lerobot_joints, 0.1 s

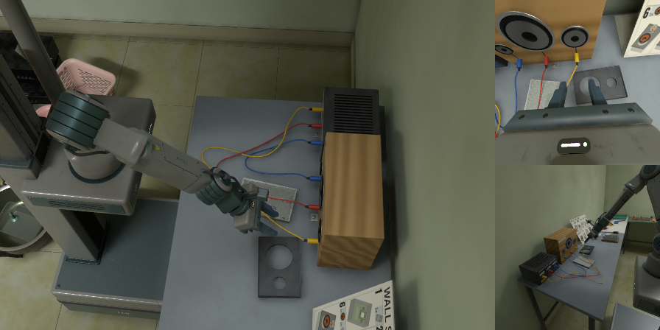R joints 62 32 45 126 -139 7 -73, 563 -162 938, 62 0 -78, 2 -100 1, 42. Torso joints 518. Camera 603 -753 2252, -8 50 -86, 99 11 -3
{"j1.pos": 61.5, "j2.pos": 32.3, "j3.pos": 44.8, "j4.pos": 125.6, "j5.pos": -138.6, "j6.pos": 6.9, "j7.pos": -72.7, "grip.pos": 38, "t1.pos": 518.3}

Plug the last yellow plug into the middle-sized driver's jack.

{"j1.pos": 63.6, "j2.pos": 31.0, "j3.pos": 46.2, "j4.pos": 126.9, "j5.pos": -138.8, "j6.pos": 6.3, "j7.pos": -72.5, "grip.pos": 38, "t1.pos": 518.3}
